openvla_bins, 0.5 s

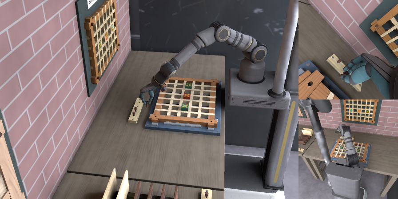R -12 13 1828, 2 84 54, -98 -8 16, 8, tips 12 29 104, 18 49 105, 3 50 105. Base. Camera 1072, -2 -84 -54

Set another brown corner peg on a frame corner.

151 149 106 129 128 128 0 128 128 128 128 128 128 128 128 128 128 128 128
